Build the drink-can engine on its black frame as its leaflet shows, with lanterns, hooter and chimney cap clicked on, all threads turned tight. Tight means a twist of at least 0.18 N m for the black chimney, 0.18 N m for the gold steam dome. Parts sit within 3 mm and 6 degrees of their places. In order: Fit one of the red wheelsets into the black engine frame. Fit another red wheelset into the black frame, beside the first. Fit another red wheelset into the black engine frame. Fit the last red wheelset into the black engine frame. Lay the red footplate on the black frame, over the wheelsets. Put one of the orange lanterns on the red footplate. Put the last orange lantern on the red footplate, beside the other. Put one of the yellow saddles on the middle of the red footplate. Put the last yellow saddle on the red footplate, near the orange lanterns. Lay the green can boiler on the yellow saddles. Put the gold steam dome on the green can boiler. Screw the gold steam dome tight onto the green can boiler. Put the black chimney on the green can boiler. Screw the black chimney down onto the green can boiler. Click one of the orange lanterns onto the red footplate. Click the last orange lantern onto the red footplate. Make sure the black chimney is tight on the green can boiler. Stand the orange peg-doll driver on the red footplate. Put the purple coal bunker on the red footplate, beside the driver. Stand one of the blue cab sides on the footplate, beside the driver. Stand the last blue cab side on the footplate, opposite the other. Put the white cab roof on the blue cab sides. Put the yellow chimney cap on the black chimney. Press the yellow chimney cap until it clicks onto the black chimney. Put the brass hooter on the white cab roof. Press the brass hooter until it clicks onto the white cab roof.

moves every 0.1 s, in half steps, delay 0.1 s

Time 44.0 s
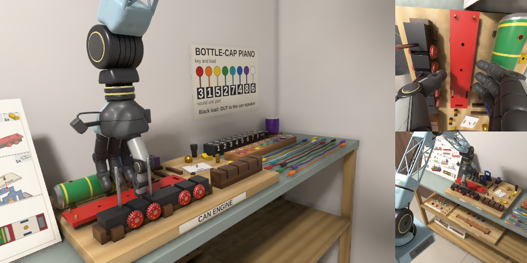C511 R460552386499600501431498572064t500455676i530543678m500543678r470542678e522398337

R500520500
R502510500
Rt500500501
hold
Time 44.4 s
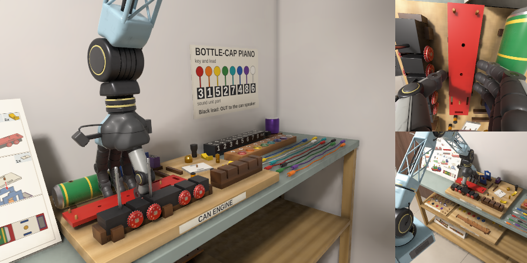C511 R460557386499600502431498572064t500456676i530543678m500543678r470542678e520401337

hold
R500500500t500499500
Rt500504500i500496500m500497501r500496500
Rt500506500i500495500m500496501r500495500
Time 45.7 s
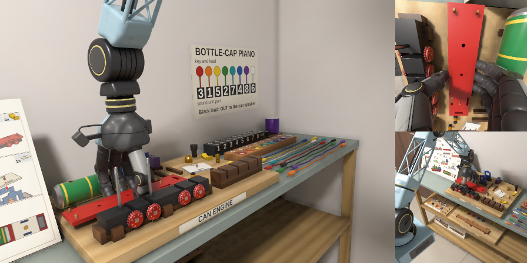C511 R460556386499600502431498572052t500462676i530538678m500538678r470538678e520400337

R502444502r500488498
R504436502
R506424502
R514412495
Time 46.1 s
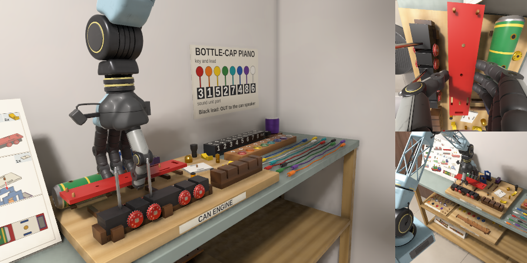C511 R461545386498600502431497572052t500462676i530538678m500538678r470538678e524393334

R527408484
R543426464
R558454445498500498500
R557486437
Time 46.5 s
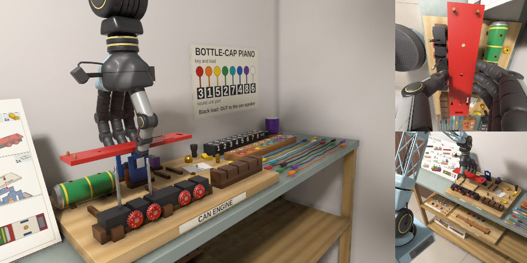C511 R466527383498600503431497573052t500462676i530538678m500538678r470538678e533379328

R545512442
R529522460500500498500
R512514481
hold
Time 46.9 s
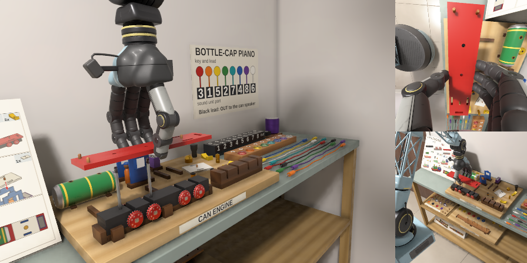C511 R476527371499600502431497573052t500462676i530538678m500538678r470538678e538373322

hold
R498506500500500500500
R496512500502500500500
hold
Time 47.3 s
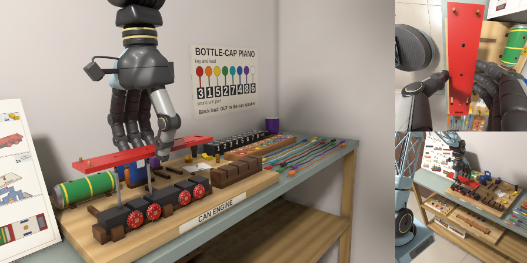C511 R476528371499600502431498573052t500462676i530538678m500538678r470538678e538373322

hold
hold
hold
R500502500
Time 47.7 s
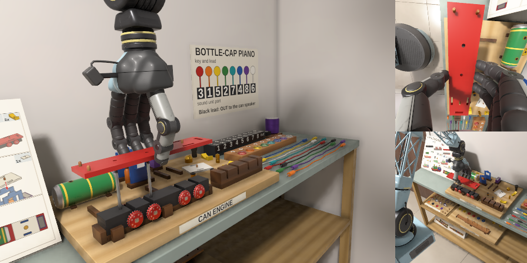C511 R476529371499600503431497573052t500462676i530538678m500538678r470538678e537374322

R500504498
R502506498
R502506500
R500510502
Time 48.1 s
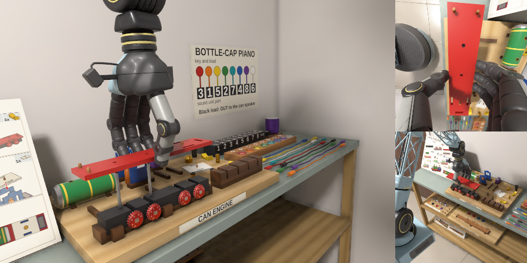C511 R476530370499600503431497573052t500462676i530538678m500538678r470538678e536374322

R500512500
R500508500
hold
hold
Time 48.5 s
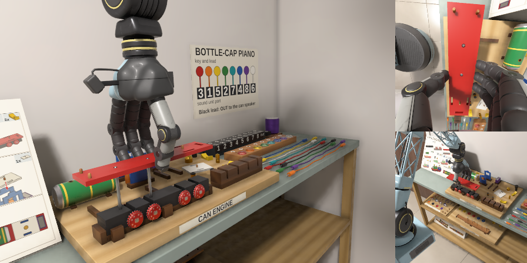C511 R476532371499600503431497572052t500462676i530538678m500538678r470538678e535375323

hold
R500520500
R502542500
R500552500
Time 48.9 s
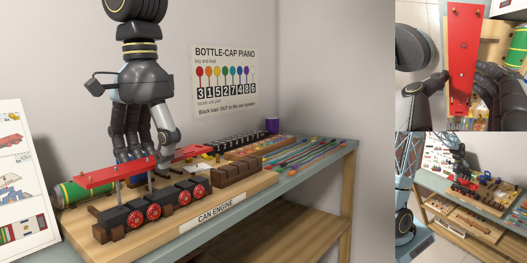C511 R476535371499600503431497572052t500462676i530538678m500538678r470538678e535376323

R500548500
R502546498
R502542500
R500532500
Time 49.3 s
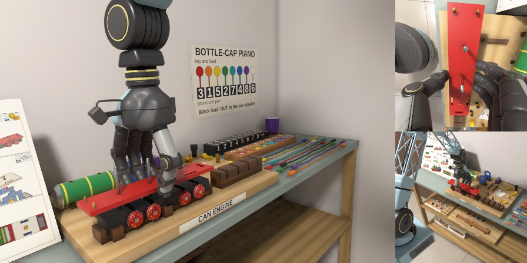C511 R476546370500600503431498572052t500462676i530538678m500538678r470538678e530382327

R500520500
hold
R502502500500500502500
hold
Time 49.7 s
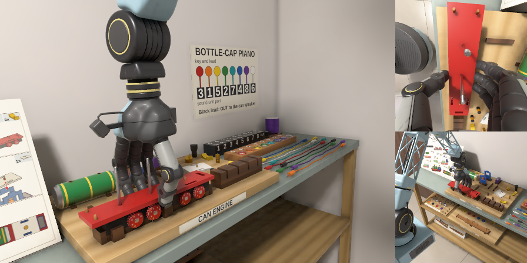C511 R476549371499600503431497572052t500462676i530538678m500538678r470538678e528385329

hold
R500500500t500515497i500491499m500492499r500491498
Rt500505499i500497500m500497500r500497500
Rt500499500i500501500m500501500r500501500
hold
Ri500501500m500501500r500501500
Rt500499500i500501500m500501500r500501500
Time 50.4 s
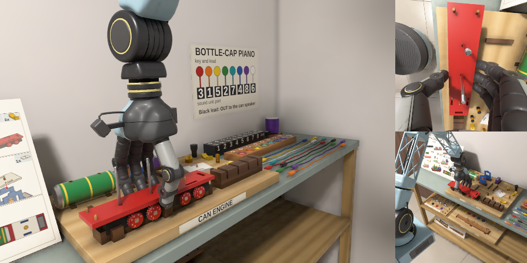C511 R476549371499600503431497572057t500460676i530540678m500540678r470540678e528385329

Rt500497500i500503500m500503500r500503500
Rt500494500i500505500m500505500r500505500
Rt500494500m500504500r500504500
Rt500496500i500502500m500502500r500502500
R500494500
R500470500
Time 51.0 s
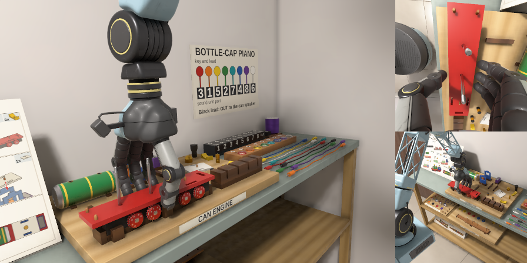C511 R476550371499600503431497572066t500455676i530544678m500544678r470544678e528385329

R500450500
R500460500
R500484500
hold
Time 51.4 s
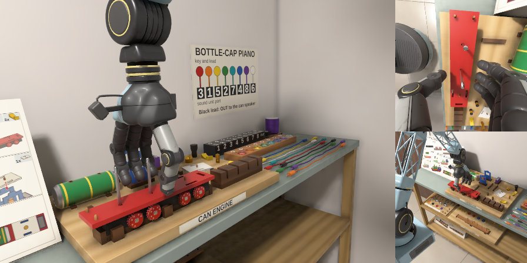C511 R476542370498600503431496572066t500454676i530544678m500544678r470544678e531380326

hold
hold
Rt500493503i500511502m500507502r500512502
Rt500478505i500534501m500522504r500534501
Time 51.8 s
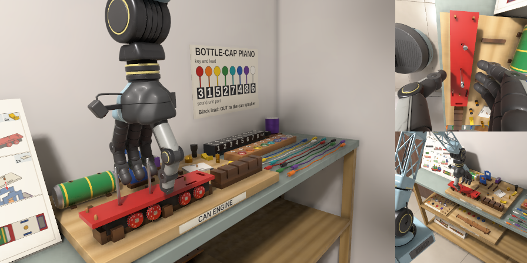C511 R476542371499600503431497572066t500454676i530544678m500544678r470544678e531380326

Rt500464502i500565488m500532502r500561490
Rt500461497i500558485m500534498r500563480
Rt500474496i500538484m500526496r500545479
Rt500487497i500519487
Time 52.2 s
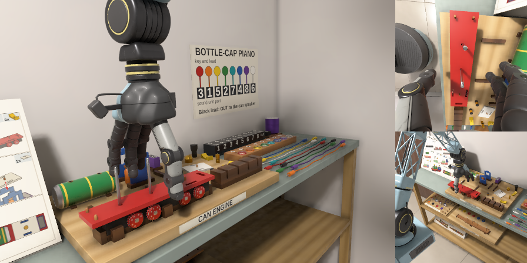C511 R476542371499600503431497572130t500422680i530603672m500575681r470602672e531380326

Rt500492497i500510491r500509493
Rt500496499i500508493
Rt500500499m500499500
R505496508500496500500t500505500m500495500
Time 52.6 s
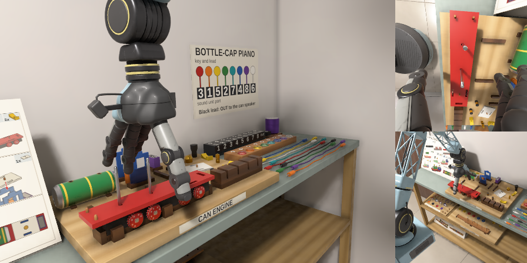C511 R476542371499600503431497572152t500408676i530622659m500590678r470624658e531380326

R509492515500492500500t500509500m500492500
R514490521500488500500t500510500m500490500
R518492527500484500500t500510499m500490499
R521494532500480500500t500509499m500490499
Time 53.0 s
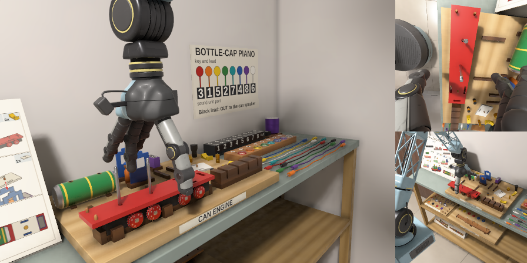C511 R478541373499600503427497569141t500416676i530625656m500581679r470623658e533380328

R523494536498478500500t500507500m500490500
R525494538498478500500t500506500m500490500
R525496540500476500500t500506500m500489500
R525498540500476500500t500507500m500489500
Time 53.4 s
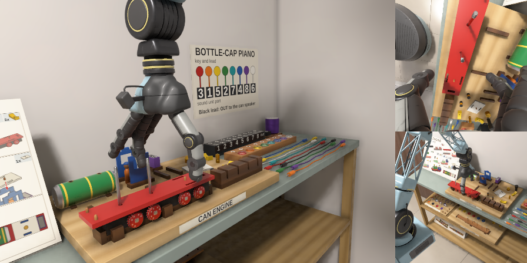C511 R482539381498600502417497556119t500426676i530625656m500568678r470623658e539379335

R525498540500476502500t500508500m500489500
R526498542498476502500t500508500m500489500
R526498542498476500500t500509500m500489500
R525500540500476500500t500509500m500489500
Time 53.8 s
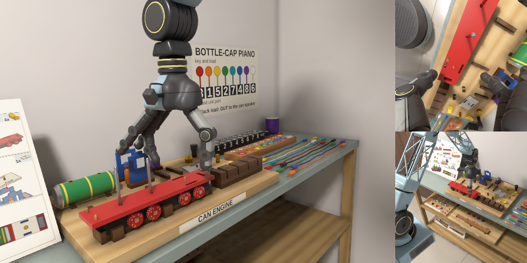C511 R488539389497600502408497540097t500434676i530625656m500554678r470623658e545380342

R525500538500476502500t500509500m500488500
R525500540500476502500t500509500m500488500
R526502542500476500500t500509500m500488500
R526504542500476500500t500509500m500489500
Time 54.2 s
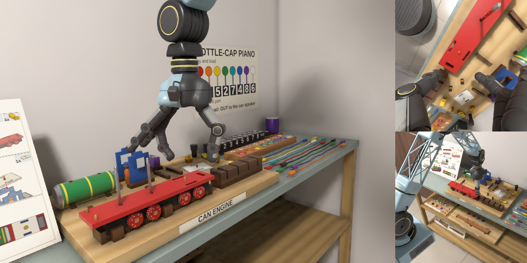C511 R493539398497600501403497522073t500444676i530625656m500540678r470623658e552382349

R525504540500476502500t500510500m500489500
R527504540500478502500t500511500m500489500
R525506540500478502500t500512500m500495500
R523510538500476500500t500512500m500495500
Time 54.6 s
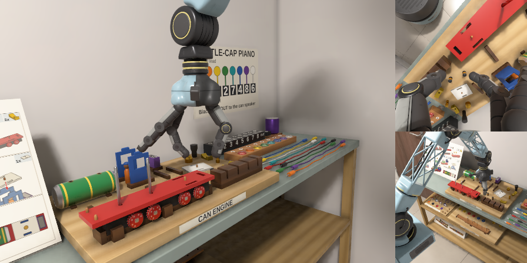C511 R499540407496600500400496505049t500455676i530625656m500527678r470623658e558384356

R525514538500476500500t500512500
R523514536500478502500t500512499
R523518534500482502500t500502499m500498499
R518520527500484502500t500507498i500496503m500488496r500499500
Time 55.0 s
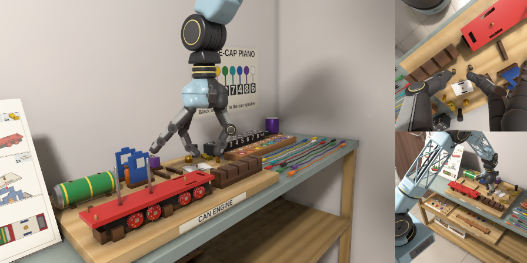C511 R504542415496600499401496487031t500468676i530625656m500522678r470623658e564388363

R512522521500488500500t500502500i500499500m500501500r500501498
R507522511500492500500t500504500m500503501
R505520508t500503501i500502498
R502512504t500504499i500500501m500494498r500504496
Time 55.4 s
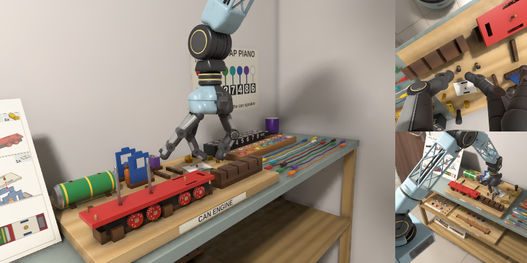C511 R506547420496600499403495477024t500472675i530623658m500520677r470619662e566393368

Rt500511496i500498502m500482493r500501499
Rt500501500i500500501m500502501r500506495
Rt500499501i500501499r500505496
R502502500
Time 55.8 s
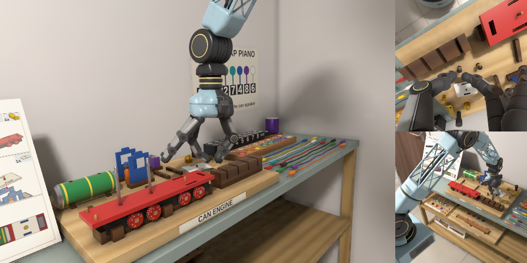C511 R507549420495600499403495477009t500479674i530623658m500511674r470618663e566394369

R504520500502498500500r500503497
R506536500
R506538500r500502498
R504526500r500504496
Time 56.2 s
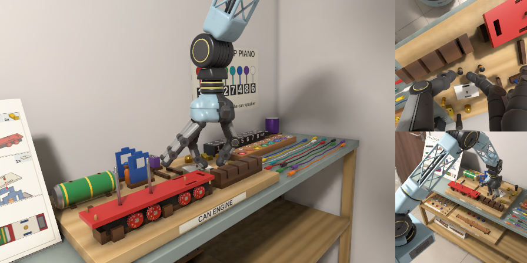C511 R507553420495600499403495476022t500476675i530625657m500522678r470622659e565396370

R500514500
Rr500504496
R500500500r500504496
hold
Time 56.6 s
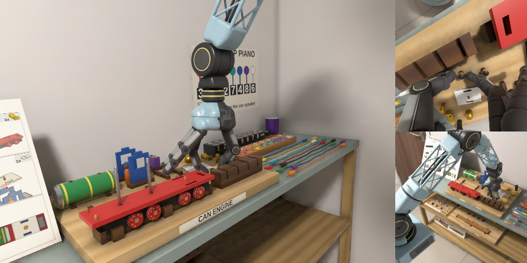C511 R508557420496600499403496476022t500476675i530625657m500522678r470622659e564398371

Rr500503497
hold
Rt500503501m500496500
Rt500504501m500495500
Rt500505500m500494500
